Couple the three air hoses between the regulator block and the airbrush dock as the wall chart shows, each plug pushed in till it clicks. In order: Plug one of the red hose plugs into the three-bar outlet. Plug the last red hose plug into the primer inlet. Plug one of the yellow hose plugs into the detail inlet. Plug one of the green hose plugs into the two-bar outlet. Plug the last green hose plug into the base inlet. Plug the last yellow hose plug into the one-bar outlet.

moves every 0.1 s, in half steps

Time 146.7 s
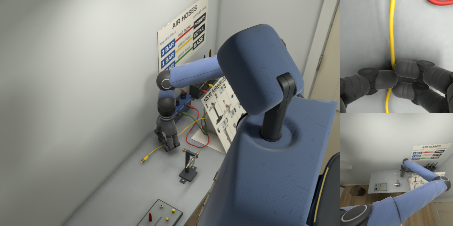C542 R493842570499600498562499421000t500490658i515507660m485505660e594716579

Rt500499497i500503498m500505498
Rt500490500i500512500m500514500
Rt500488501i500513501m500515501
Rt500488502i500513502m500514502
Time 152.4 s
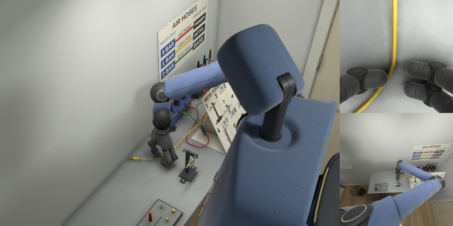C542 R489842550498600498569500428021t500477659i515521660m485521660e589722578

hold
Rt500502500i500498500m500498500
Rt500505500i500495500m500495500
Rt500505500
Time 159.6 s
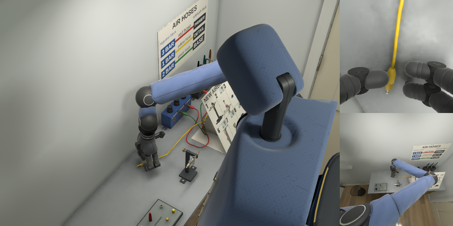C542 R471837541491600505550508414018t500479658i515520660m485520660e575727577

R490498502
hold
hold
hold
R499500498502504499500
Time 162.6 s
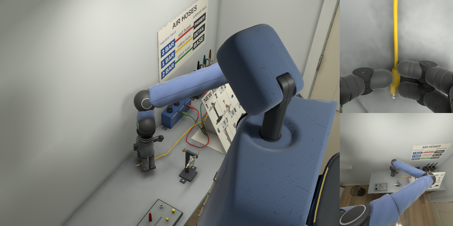C542 R469841542491599507542510410005t500484659i515510660m485513660e573730576

R515456499503504503500
R527436516509512507500
R542430534514522514500t500515491i500489493m500486493
R555436552515530518500
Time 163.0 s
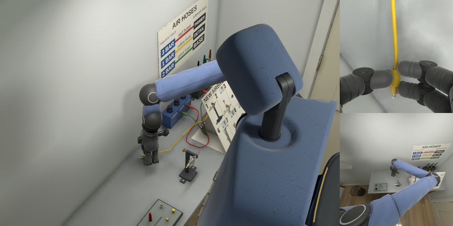C542 R474830545486598514533518407005t500484659i515510660m485513660e581723578

R565450566515536518500t500517489i500487492m500485491
R568466575511540517500t500518487i500486491m500483490
R569480579506542515500t500519487i500485491
R570490581500542511500
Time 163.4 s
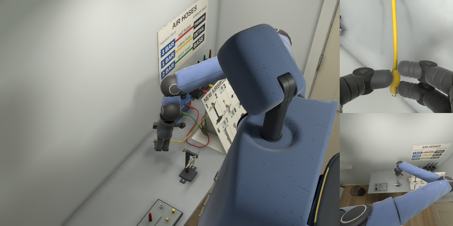C542 R488823561481594527503528404004t500484659i515510660m485513661e600708580

R570494581496542508500
R570498581489542504500
R573502582483542500500
R575508581475540496500
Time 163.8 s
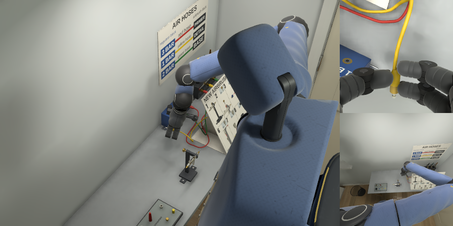C542 R503823578486596526472521406004t500484659i515510660m485513661e612695580

R572518576470540494500
R559528568468534493500
R540536558470526494500
R513532540482516496500
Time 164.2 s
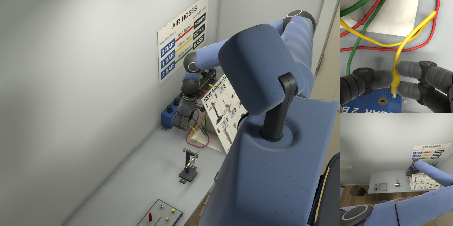C542 R516829593494600506450502413004t500484659i515510660m485512661e615690579

R491522522
R486508509
hold
hold
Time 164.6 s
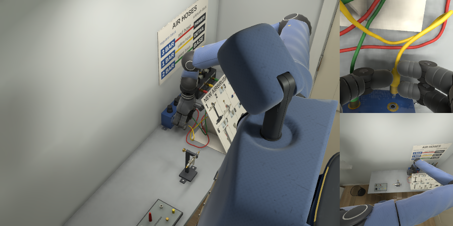C542 R515833596495600503447500415004t500484659i515510660m485512661e613694580

R503498497500500500500
R501498497
hold
hold
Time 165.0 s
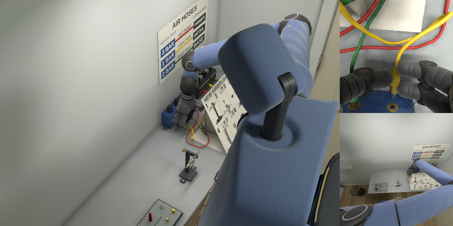C542 R515833596495600503447500415004t500484659i515510660m485512661e613694580

hold
R499496498
R496496501
R492496503499502498500
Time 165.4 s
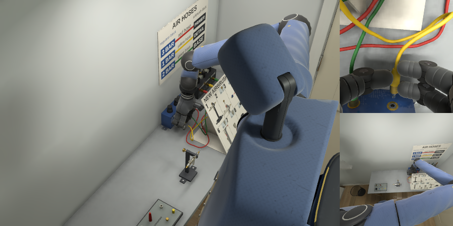C542 R514833597495600503447500415004t500484659i515510660m485512661e613694580

R491496503
R491496503
R492496503499500498500
R492496503
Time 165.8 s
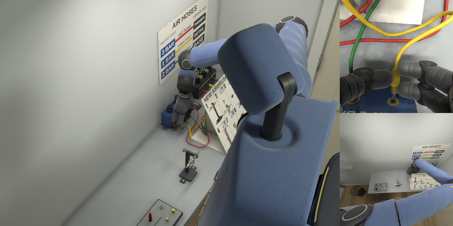C542 R512832598497600502447500415004t500484659i515510660m485512661e610696580

R491496503e486506503
R491496503
R491496503
R491498503
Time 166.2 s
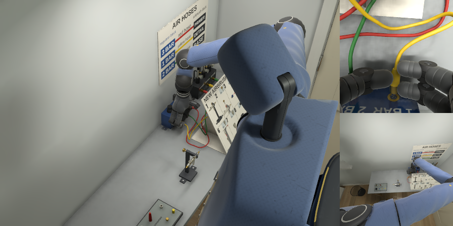C542 R510833599497600502447500415004t500484659i515510660m485512661e608697581

R489496504
R489496506
R489496506
R488496507
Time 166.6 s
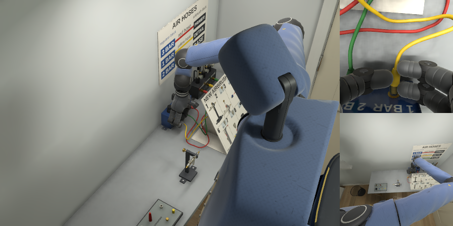C542 R509833600497600502447500415004t500484659i515510660m485512661e607699581

R484496508
R480496509
R480496509
R480496509
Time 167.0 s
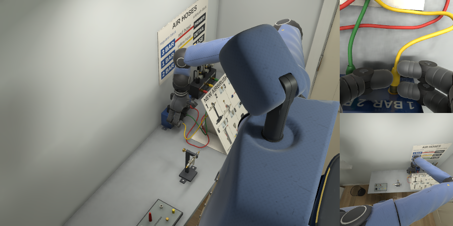C542 R508833601498600502447500415004t500484660i515510660m485512661e606700581

R477496513
R477496513
R499498498500500500500
R501496497501500502500
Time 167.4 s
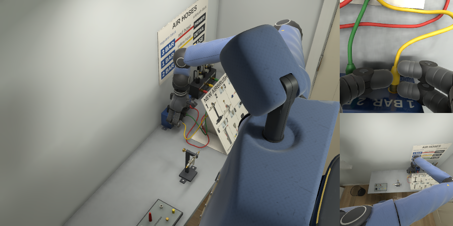C542 R508833601497600502447500415005t500484660i515510660m485512661e605700581

hold
hold
hold
hold
R499496496
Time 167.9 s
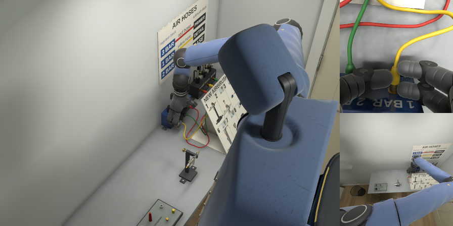C542 R507833601497600502447500415005t500484660i515510660m485512661e606700581

R501496496
R499496498
R496496499t500515490i500488493m500487493
Rt500505497i500496498m500495498
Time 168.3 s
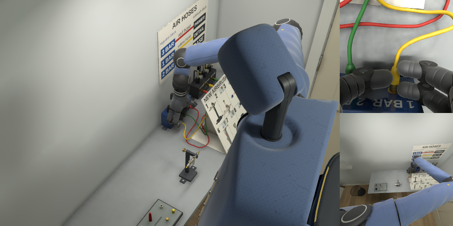C542 R507833601497600502447500415005t500484660i515510661m485512661e606700581

Rt500499500i500501500m500501500
Rt500498500i500502500m500502500
Rt500496500i500504500m500504500
Rt500495500i500505500m500505500
